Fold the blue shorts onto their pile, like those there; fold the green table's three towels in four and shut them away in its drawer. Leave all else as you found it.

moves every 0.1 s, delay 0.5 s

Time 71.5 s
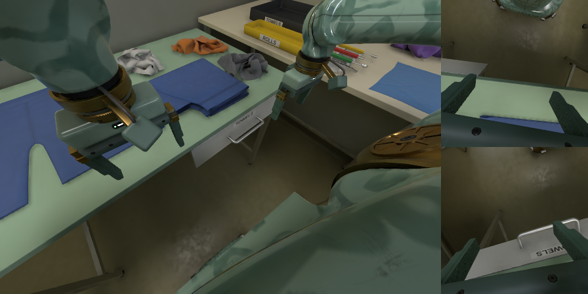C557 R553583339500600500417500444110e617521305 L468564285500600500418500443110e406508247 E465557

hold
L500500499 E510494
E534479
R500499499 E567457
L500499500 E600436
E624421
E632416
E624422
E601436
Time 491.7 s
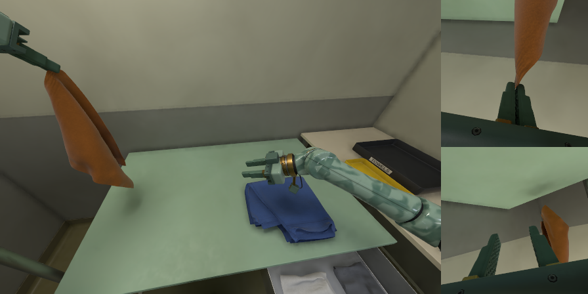C539 R523599343419547534461501408043e619581273 L401520353510567574401500513002e382543275 E492538

hold
hold
hold
hold
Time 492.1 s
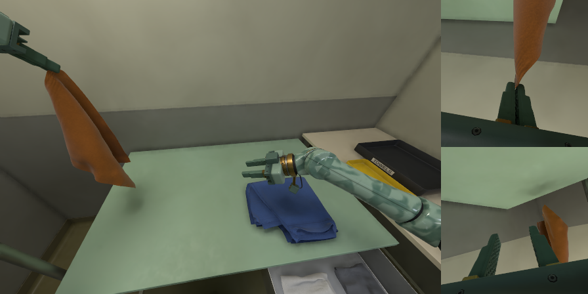C539 R523599343419547534461500408043e619581274 L401520353510567574401500513002e381543274 E492538

hold
hold
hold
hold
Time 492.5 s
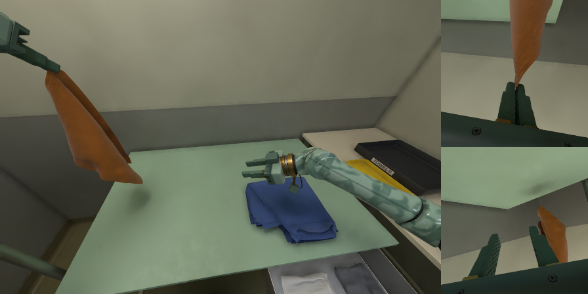C539 R523599343419547534461501408043e619581274 L401520353510567574401500513002e381543274 E492538

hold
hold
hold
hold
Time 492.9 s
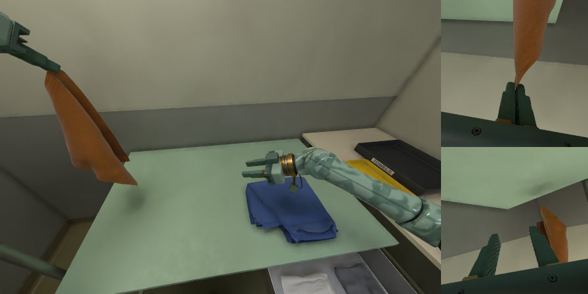C539 R523599343419547534461501408043e619581274 L401520353510567574401500513002e381543274 E492538

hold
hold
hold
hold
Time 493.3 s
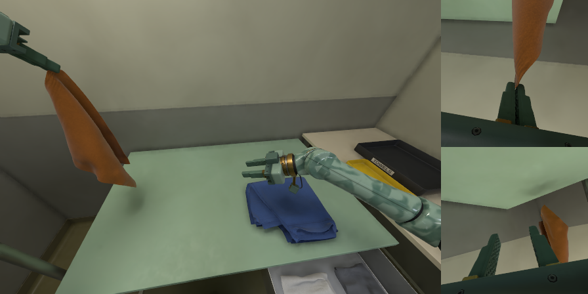C539 R523599343419547534461501408043e619581274 L401520353510567574401500513002e381543274 E492538

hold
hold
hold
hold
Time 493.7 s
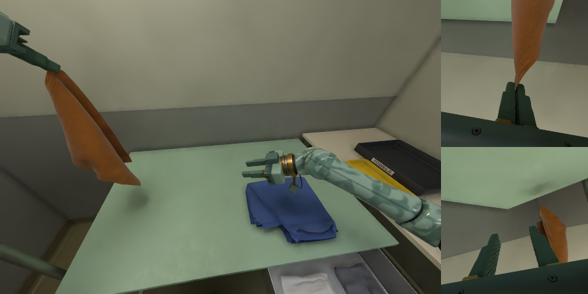C539 R523599343419547534461501408043e619581274 L401520353510567574401500513002e381543274 E492538

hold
L501499499500501500500
R499500500500499500500 L503499499
R499501500 L507499498500503500500
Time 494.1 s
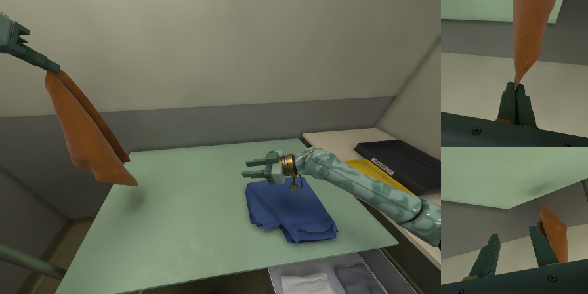C539 R523599343419547534461501408043e619581274 L401520353509567574401500513002e381543274 E492538

R499502501500498501500 L510500497500505500500
R498502501500497501500 L513499496500507500500
R497502502500496501500 L516499496500509500500
R497503502500496501500 L519499495500510500500
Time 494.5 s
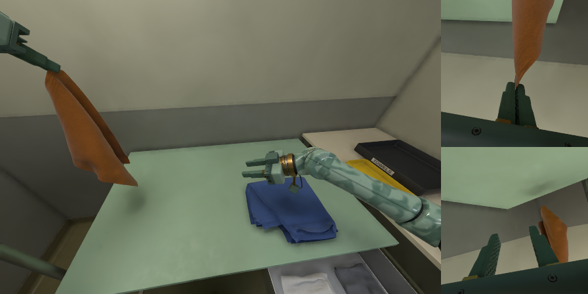C539 R523599344418547534462501408043e619581274 L402520353510567573401500514002e381543274 E492538

R497505502500495502500 L522500494500511500500
R497505503501495502500 L524499494500513500500
R496505503501495501500 L526499494500514499500
R495505503500495501500 L526499493500514499500
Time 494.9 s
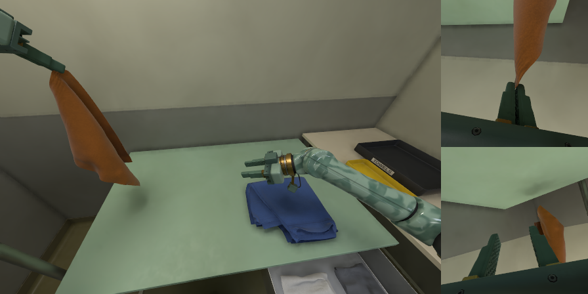C539 R522600344416546531466500406043e617582275 L407520351517567572403500523002e382543275 E492538

R496505503500494502500 L527499493500514500500e508503508
R496505503500494502500 L528498493500514500500
R496505503501494502500 L529499493500515500500
R495505503500494501500 L527499493500515500500
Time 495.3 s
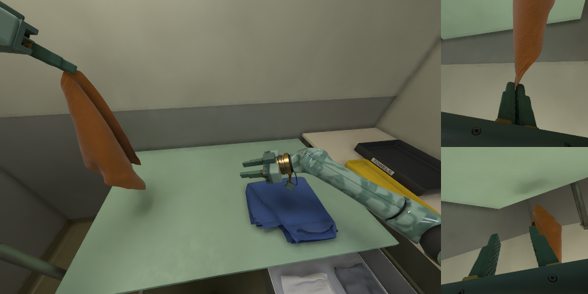C539 R521601345414544526472500404043e615584276 L415519349528567569408500538002e382543275 E492538

R495504503500494501500 L525499494500514500500
R496504503500495501500 L524499494500513500500
R497504502500496502500 L522499494500512500500
R497503502501496502500 L521499494500511500500
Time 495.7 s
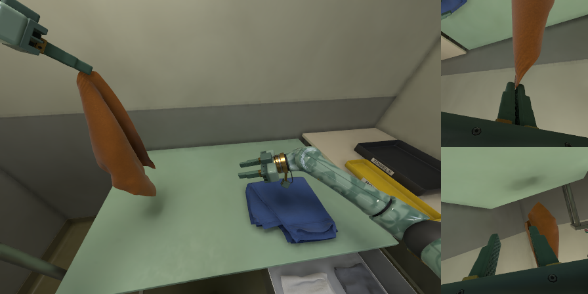C539 R519604347411541518480499402043e611587278 L427519346542567562417500556002e385544278 E492538

R497503501501496501500 L518499495500509499500
R498502501500497501500 L514499496500507499500e508501507
R498502501500498500500 L511499497500506500500
R499501501500498500500 L508499498500504500500
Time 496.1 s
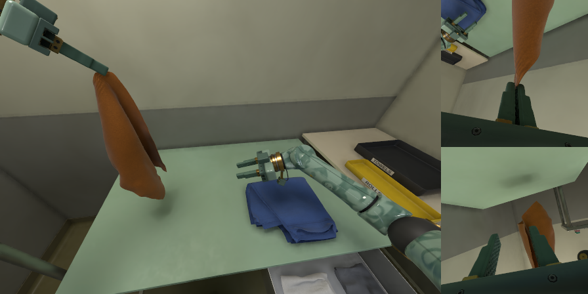C539 R517606348409540511488500401043e607589281 L438519344553567552430500572002e389544281 E492538

L505499498500503500500
R500500500
hold
hold
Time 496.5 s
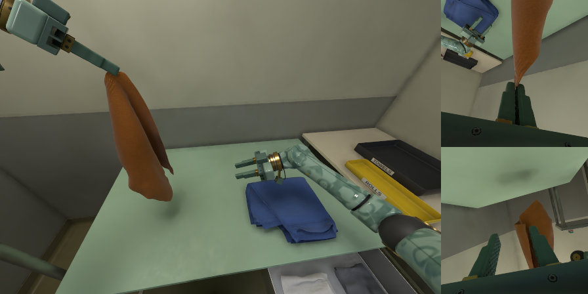C539 R516607349407537506493500400043e604591283 L445519342560567545440500580002e392544284 E492538

hold
hold
hold
hold
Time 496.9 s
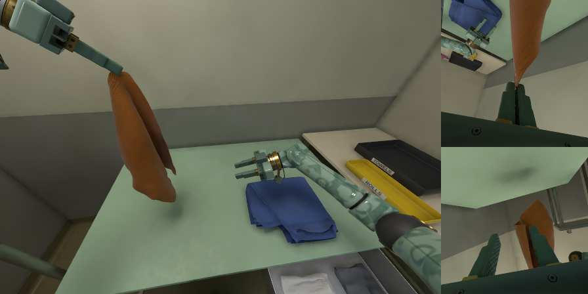C539 R516608349407538505495500400043e603591284 L446519341561567543443500582002e393543285 E492538

hold
hold
hold
hold
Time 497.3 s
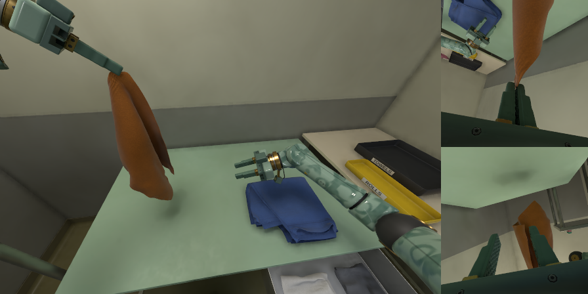C539 R516608349407538505495500400043e603591284 L446519342561567543443500582002e393543285 E492538

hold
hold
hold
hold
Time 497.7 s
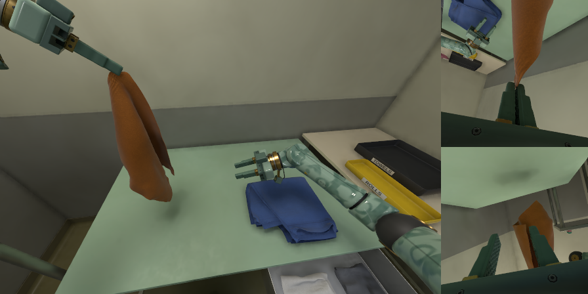C539 R516608349407538505495500400043e603591284 L446519342561567543443500582002e393543285 E492538

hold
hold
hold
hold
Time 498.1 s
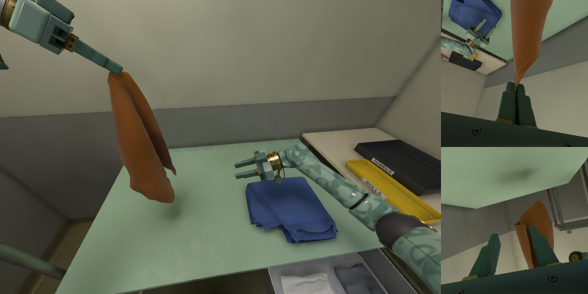C539 R516608349407538505495500400043e603591284 L446519342561567543443500582002e393543285 E492538

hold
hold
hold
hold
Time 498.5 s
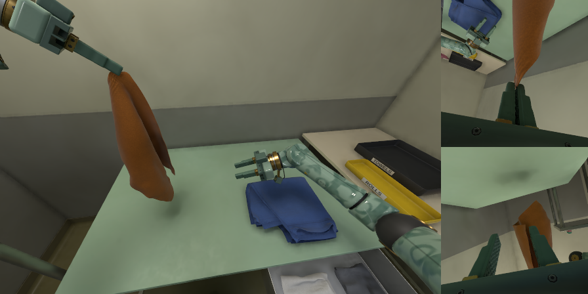C539 R516608349407538505495500400043e603591284 L446519342561567543443500582002e393543285 E492538

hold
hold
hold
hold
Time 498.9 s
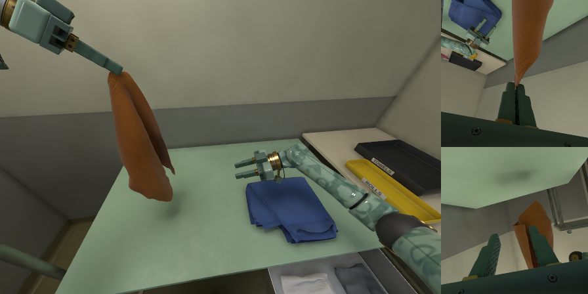C539 R516608349407538505495500400043e603591284 L446519342561567543443500582002e393543285 E492538

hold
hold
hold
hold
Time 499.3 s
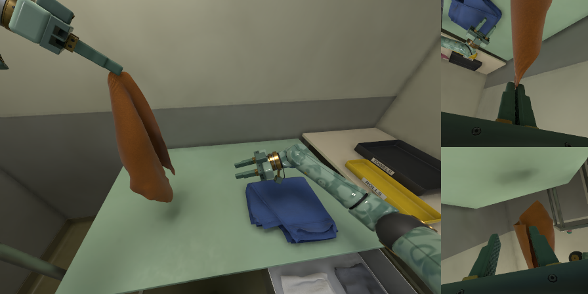C539 R516608349407538505495500400043e603591284 L446519342561567543443500582002e393543285 E492538

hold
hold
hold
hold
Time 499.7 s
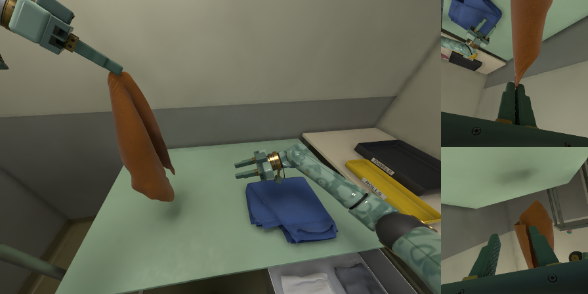C539 R516608349407538505495500400043e603591284 L446519342561567543443500582002e393543285 E492538

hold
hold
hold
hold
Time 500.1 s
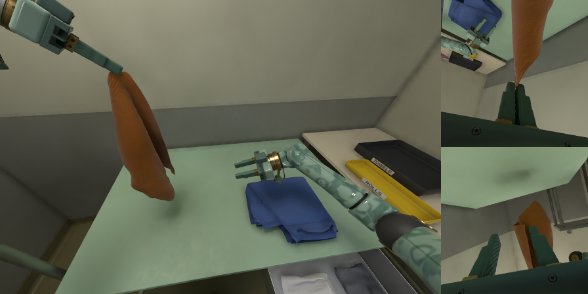C539 R516608349407538505495500400043e603591284 L446519342561567543443500582002e393543285 E492538

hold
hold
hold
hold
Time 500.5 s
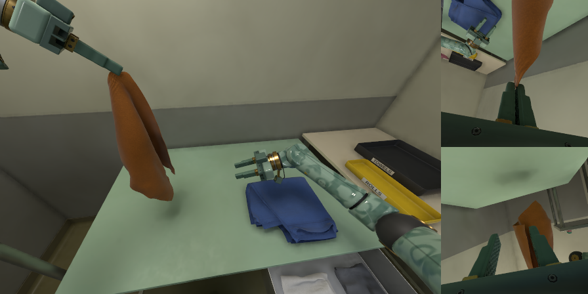C539 R516608349407538505495500400043e603591284 L446519342561567543443500582002e393543285 E492538

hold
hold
R486499497501505503500
R472499495502509505500
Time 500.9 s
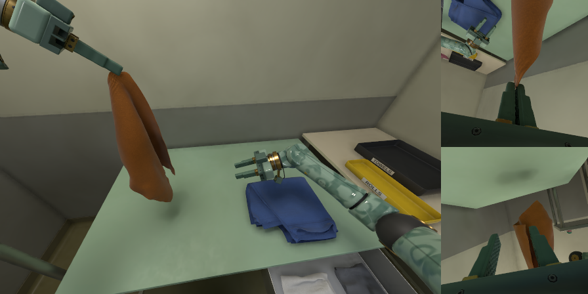C539 R516608349407538505495500400043e603591284 L446519342561567543443500582002e393543285 E492538

R465499493502511507500
R466499494502512507500
R467498494502512507500
R466498494503512507500
R466498494503512507500
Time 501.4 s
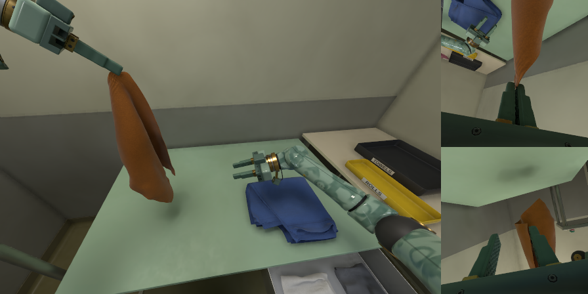C539 R512608349407535509490501400043e602592283 L446519342561567543443500582002e393543285 E492538

R466499494502511506500
R467498494502511506500
R466498494503511507500
R467498495503512507500
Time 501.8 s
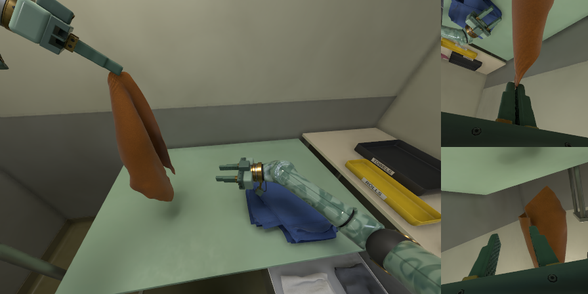C539 R498607347407526526474502404043e597599279 L446519342561567543443500582002e393543285 E492538

R467499495503512506500
R468499495502512506500
R470499495502512506500
R481500497
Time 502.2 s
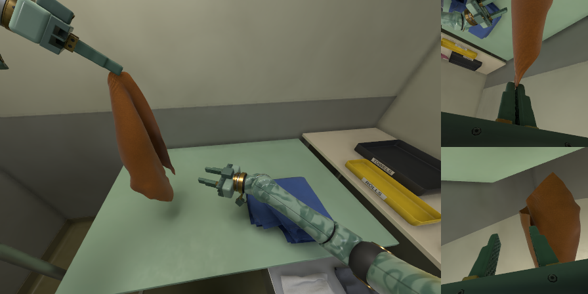C539 R481607344411514543456502410043e583610273 L446519342561567543443500582002e393543285 E492538

R493500499501503501500
hold
hold
hold
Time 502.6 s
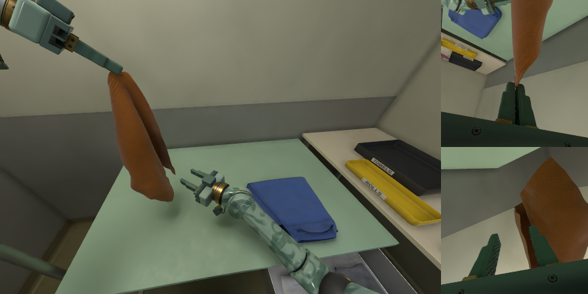C539 R469607343418505556444500417043e566618263 L446519342561567543443500582002e393543285 E492538

hold
hold
hold
hold
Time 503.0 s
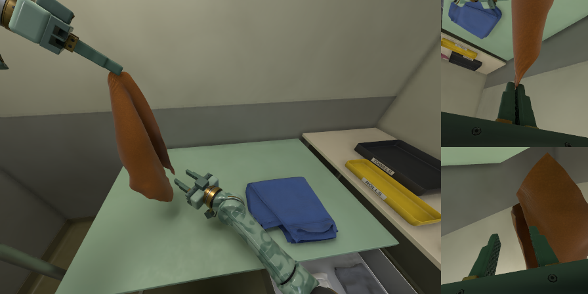C539 R465607342420503560440500420043e557620257 L446519342561567543443500582002e393543285 E492538

hold
hold
hold
hold
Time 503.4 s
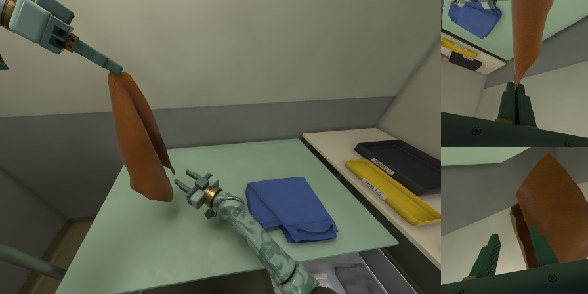C539 R466607342420503560440500420043e557620257 L446519342561567543443500582002e393543285 E492538

hold
hold
hold
hold
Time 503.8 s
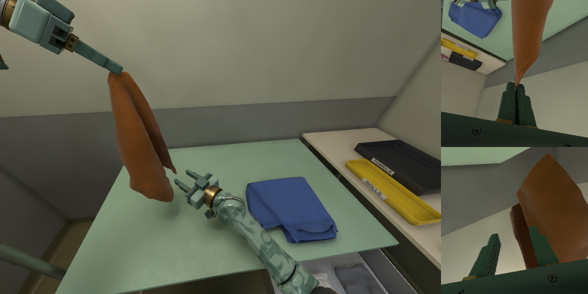C539 R466607342420503560440500420043e557620257 L446519342561567543443500582002e393543285 E492538

R492501504
R485501509500500500497
R482501511
R482501511500500499500
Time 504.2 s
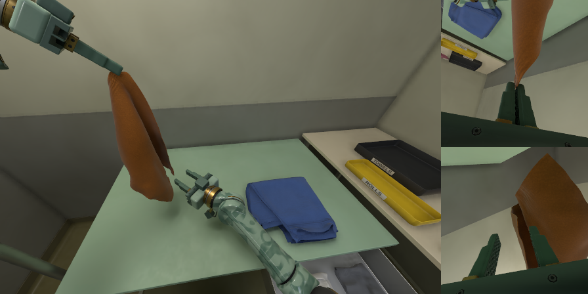C539 R466607342420503560440500420043e557620257 L446519342561567543443500582002e393543285 E492538

R483501511
R484501510
R490501505
hold
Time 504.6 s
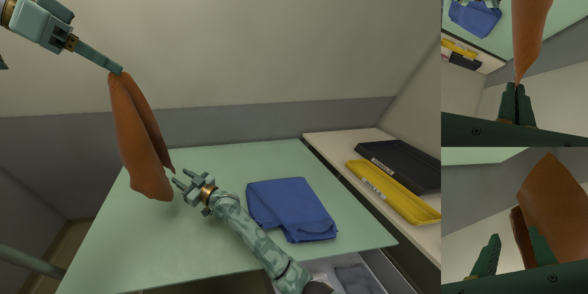C539 R461607345420503560440500420040e555620259 L446519342561567543443500582002e393543285 E492538

hold
hold
hold
R500500500499500500496
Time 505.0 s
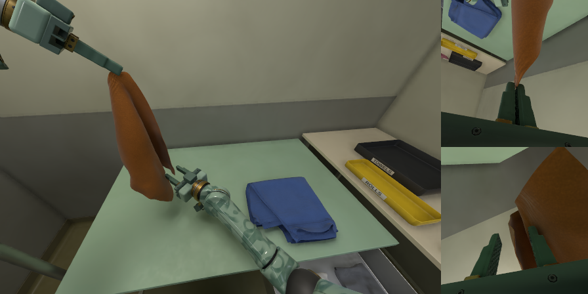C539 R454608350420503560440501420040e548617264 L446519342561567543443500582002e393543285 E492538

hold
R500499500500500500496
hold
R500499499500500500496
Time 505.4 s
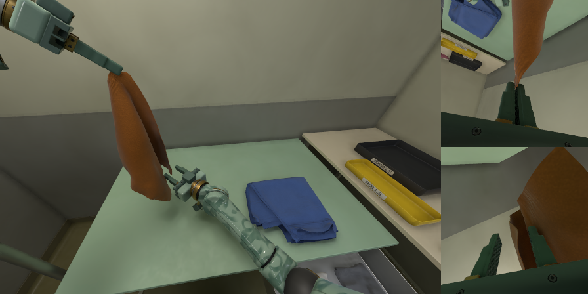C539 R454608350420504560440500420040e548617265 L446519342561567543443500582002e393543285 E492538

hold
R500499500500500500496
hold
R500500500500500500495
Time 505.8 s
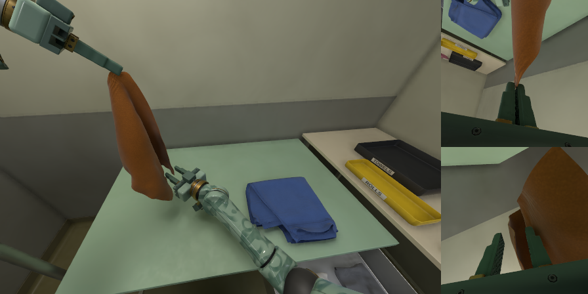C539 R454608350420504560440500420032e547617265 L446519342561567543443500582002e393543285 E492538

R501500499
R501499499501500500496
hold
R500500500500500500496
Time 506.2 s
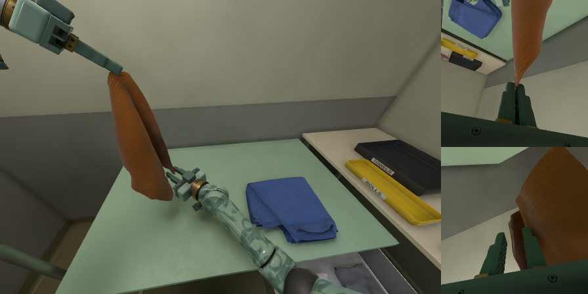C539 R454608350420504560440500420024e547617265 L446519342561567543443500582002e393543285 E492538

hold
hold
R500499499500500500497
hold
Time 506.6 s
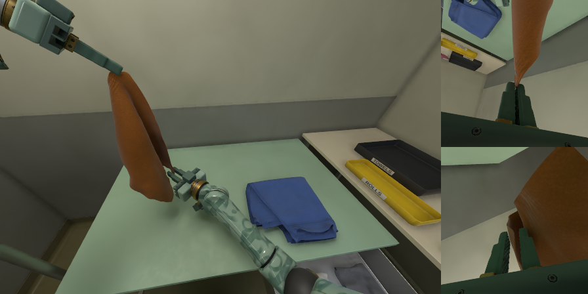C539 R454608350420504560440500420015e547617265 L446519342561567543443500582002e393543285 E492538

R500499499500500500497
hold
R500500500500500500497
hold
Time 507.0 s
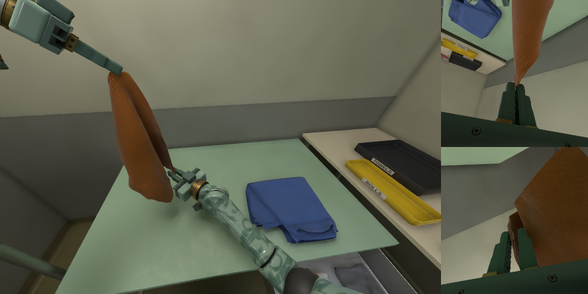C539 R454608350420504560440500420007e547617265 L446519342561567543443500582002e393543285 E492538

hold
R501499499500500500505
hold
hold
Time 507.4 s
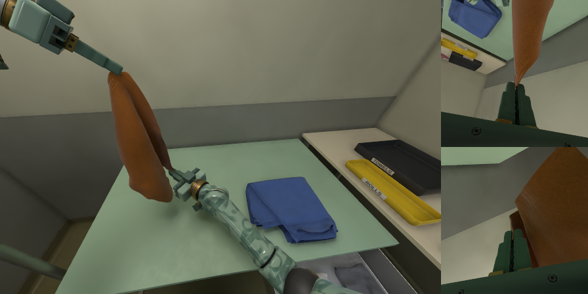C539 R454608350420504560440500420001e547617265 L446519342561567543443500582002e393543285 E492538

R500500500
hold
hold
hold
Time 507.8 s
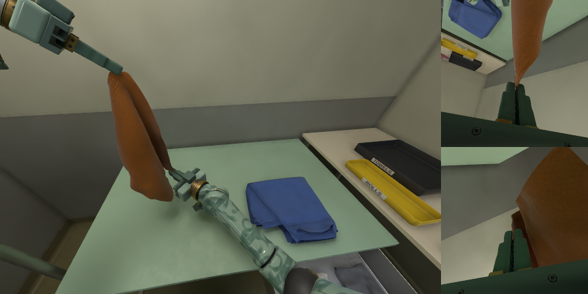C539 R454608350420504560440500420002e547617265 L446519342561567543443500582002e393543285 E492538

hold
hold
hold
hold
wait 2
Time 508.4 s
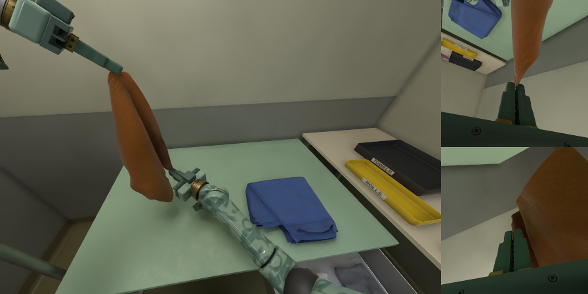C539 R454608350420504560440500420002e547617265 L446519342561567543443500582002e393543285 E492538

hold
hold
hold
R512499499498496496500 L498502499499502501500
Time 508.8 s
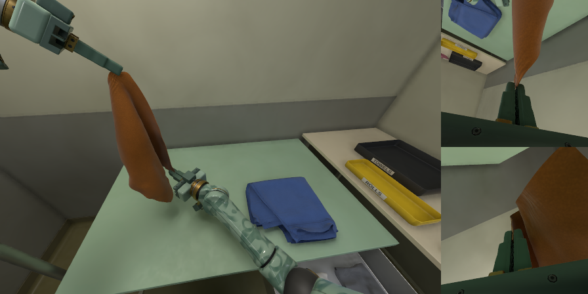C539 R454608350420504560440500420002e547617265 L446519342561567543443500582002e393543285 E492538

R524498499496492491500e528498514 L496504498498504502500
R529497499495490489500e534494520 L496506498498505503500
R529496498494490489500e536490523 L495507498499505503500
R528496499494490489500 L494508498499504502500
R527496499495490489500 L494509498498504502500
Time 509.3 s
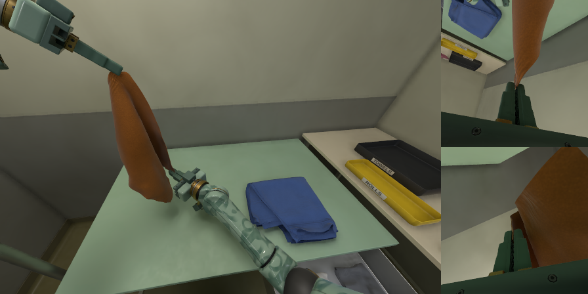C539 R455608350420505560440500420002e548617265 L446519341561567542443500582002e393543285 E492538

R527496499495490489500 L495510498498505503500
R528495499495490489500 L495511498498505503500
R527494499494490489500 L494511498498505503500
R526494499494491488500 L494512498499505502500
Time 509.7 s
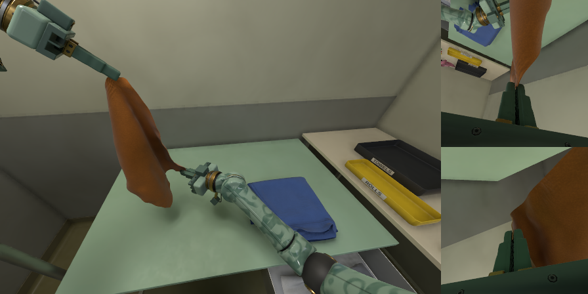C539 R468607349414524546453502412002e564613275 L444522341561570536449500586002e392544284 E492538

R527494500496492487500 L494513498499504503500
R528493500499493487500 L495514498499504505500
R528493500500493487500 L495515498500504506500
R528492500500493487500 L494517498500504506500
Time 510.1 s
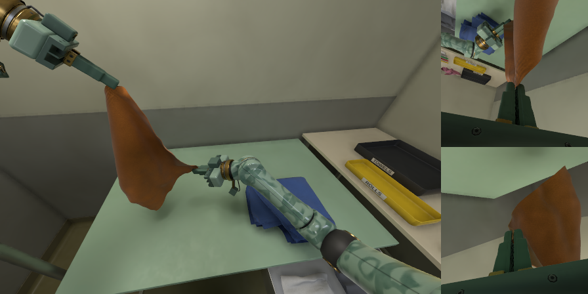C539 R479605349414540531466501406002e577605285 L441527340561574530456500590002e391544283 E492538

R526491500499494487500e512478513 L494519498500504505500
R526491500499494486500 L494520498500504505500
R525490500500494486500 L495521497500504505500
R523489500500494487500 L495521498500504505500
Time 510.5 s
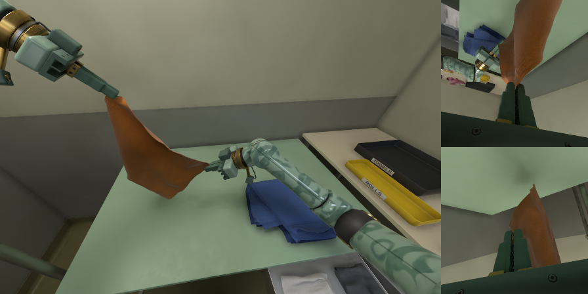C539 R491602349420557521476503403002e586595292 L439533340558578526461498592002e390546282 E492538

R520489500499494487500 L495522498500504506500
R516490501499494487500 L496522498500504506500
R514489501500495486500 L496522498499504506500e495506494
R513489500501496486500 L496522498499504506500e494502494
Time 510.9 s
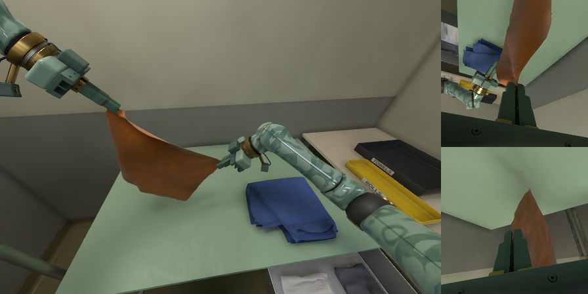C539 R501599349430570515485506401002e590587296 L437541339554581523466496594002e389549281 E492538

R512488499501497486500 L496522498499503506500
R511488499501497487500 L497523498499503506500
R510487500501497487500 L497524499499503506500
R509487500501497486500 L497524499499503507500
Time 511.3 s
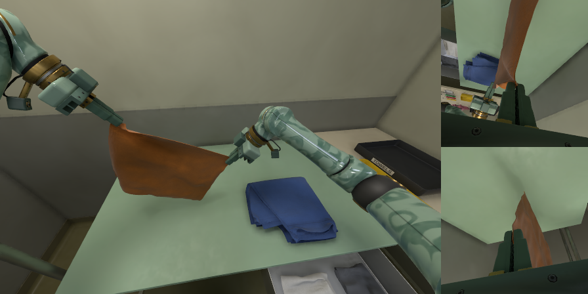C539 R509594349443582509494507400002e592577301 L435551339548585520472493596002e388553280 E492538

R508487499501497486500 L497524498499502507500
R507486499501497486500 L498525498499503506500
R505486499501498486500 L498526498499503506500
R503486500501498487500 L498524499499503506500
